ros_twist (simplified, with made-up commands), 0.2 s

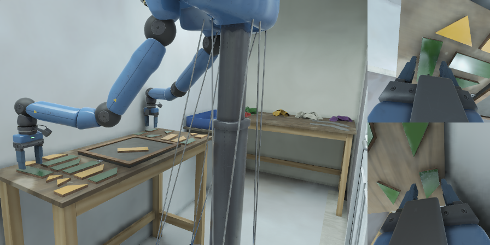R 640 -412 31, 0 0 -100, 100 5 0, 62. L 528 471 27, 0 0 -100, 15 -99 0, 62. Base. Camera -517 992 388, 53 -83 -18, -84 -54 2

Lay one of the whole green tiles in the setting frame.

right_twist: {linear: {x: 0.000, y: 0.000, z: 0.000}, angular: {x: 0.00, y: 0.00, z: 0.00}}
right_gripper: {position: 0.062}
left_twist: {linear: {x: 0.002, y: 0.002, z: -0.040}, angular: {x: 0.00, y: 0.00, z: -0.04}}
left_gripper: {position: 0.062}
cmd_vel: {linear: {x: 0.000, y: 0.000}, angular: {z: 0.00}}
